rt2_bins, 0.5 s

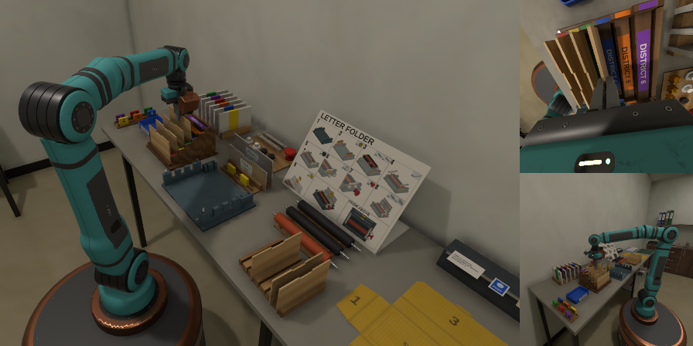R 475 256 156, 0 0 -100, 100 -8 0, 3. Camera -162 -809 802, 58 56 -59, 72 -69 6

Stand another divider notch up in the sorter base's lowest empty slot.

0 128 128 118 128 128 128 255
